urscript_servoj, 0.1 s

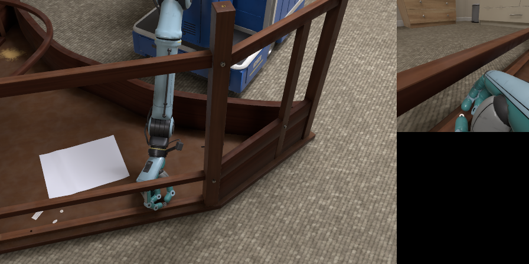R joints -20 100 36 17 -5 -22 51, 975 314 42, 14 54 -83, 97 -24 1, 4, tips 21 40 128, 21 72 130, 8 51 86, -12 48 75, -26 47 68. Camera 1666 823 1287, -60 -34 -72, -51 86 2
servoj([-0.3463, 1.7498, 0.6325, 0.3011, -0.0830, -0.3925, 0.8826])
rq_move(247)
set_thumb([0.021, 0.040, 0.128])
set_index([0.021, 0.072, 0.130])
set_middle([0.008, 0.051, 0.086])
set_ring([-0.012, 0.048, 0.075])
set_little([-0.026, 0.047, 0.068])

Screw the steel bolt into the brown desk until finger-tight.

servoj([-0.2927, 1.7935, 0.5002, 0.3967, -0.5320, -0.4243, 1.1412])
set_index([0.021, 0.071, 0.129])
set_middle([0.008, 0.051, 0.088])
set_ring([-0.012, 0.048, 0.078])
set_little([-0.026, 0.047, 0.070])
